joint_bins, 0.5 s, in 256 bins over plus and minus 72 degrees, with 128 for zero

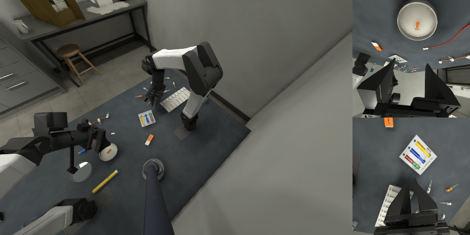R joints 5 -8 123 65 75 59, 259 -202 88, -3 26 -97, 82 56 13, 16. L joints 38 -21 130 39 69 -25, 245 100 100, 17 -58 -80, 94 34 -5, 75. Camera -110 -43 628, 37 -32 -87, -66 -75 0

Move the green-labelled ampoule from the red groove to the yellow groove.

163 146 117 122 149 105 53 128 128 128 128 128 128 255
